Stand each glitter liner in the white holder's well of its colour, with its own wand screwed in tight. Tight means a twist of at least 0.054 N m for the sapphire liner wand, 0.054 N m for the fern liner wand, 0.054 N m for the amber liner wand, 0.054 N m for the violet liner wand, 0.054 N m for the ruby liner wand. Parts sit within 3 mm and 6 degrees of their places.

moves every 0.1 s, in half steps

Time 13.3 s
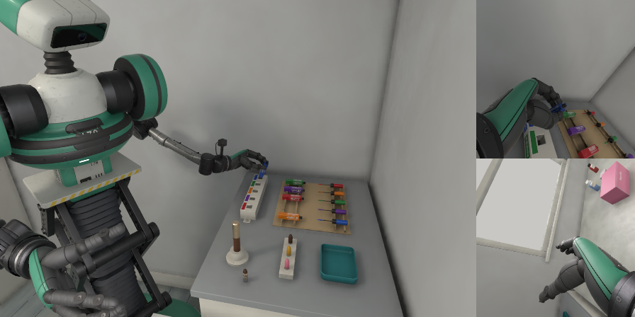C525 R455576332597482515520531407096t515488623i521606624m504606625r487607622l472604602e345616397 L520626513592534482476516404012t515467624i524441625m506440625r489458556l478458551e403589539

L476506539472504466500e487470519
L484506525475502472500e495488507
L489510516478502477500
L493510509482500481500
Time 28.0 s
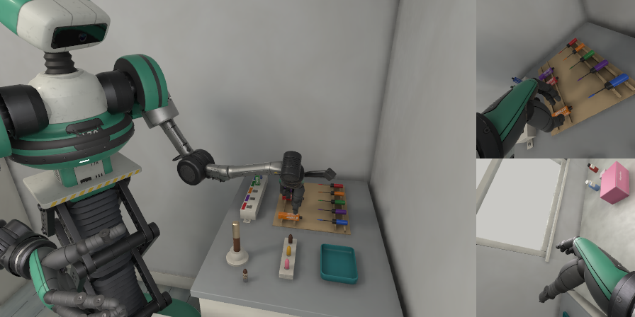C525 R455576332597482515520531407096t515488623i521606624m504606625r487607622l472604602e345616397 L542638456499600501477501403028t515475624i524431626m506432626r490460566l479461560e464607471

L502508498501502506500e502496487
L500502500
hold
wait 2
L500512500
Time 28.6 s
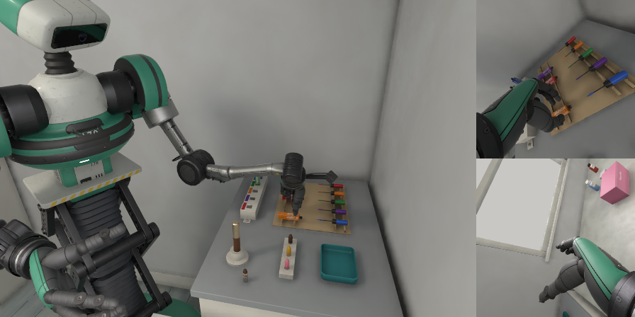C525 R455576332597482515520531407096t515488623i521606624m504606625r487607622l472604602e345616397 L542639456497600502477501403028t515475624i524431626m506432626r490460566l479461560e464606470

L500524500500502500500
L500530500
L500526500t500498500i500504499m500504499
L500520500t500496500i500507499m500506499
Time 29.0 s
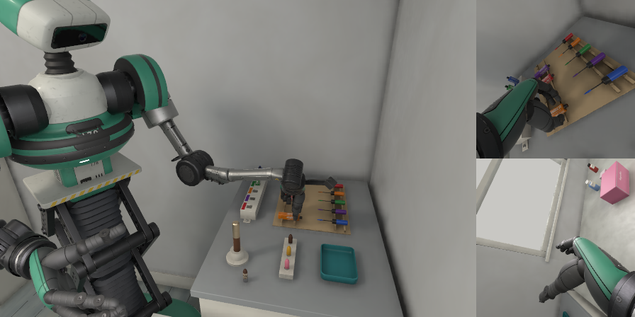C525 R455576332597482515520531407096t515488623i521606624m504606625r487607622l472604602e345616397 L542644456497600502476501403027t515475624i524432626m506433626r490460566l479461560e463607470

L500514500i500506500
Lt500496500i500504500m500504500
Lt500497500i500504500m500504500
L500500500t500497500i500505500m500504500
